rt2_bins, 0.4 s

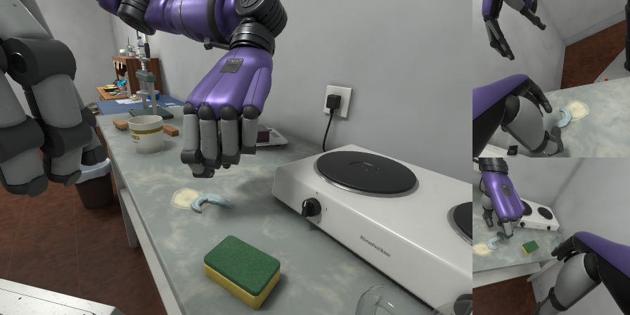R 653 -110 230, 0 0 -100, 100 0 0, 168, tips 26 -19 216, 37 182 218, 7 183 219, -22 184 213, -49 181 180. L 789 171 73, 0 0 -100, 23 97 0, 23, tips 27 -45 203, 30 -113 197, 11 -76 128, -18 -70 114, -37 -69 103. Camera 928 -271 306, -20 89 -40, 98 22 0

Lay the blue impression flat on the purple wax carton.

0 128 128 128 128 128 128 0 128 128 128 128 128 128 128 128 128 128 128 128 128 128 128 127 123 109 129 129 124 224 129 125 125 128 131 126 127 128 126 129 128 127 128 128 126
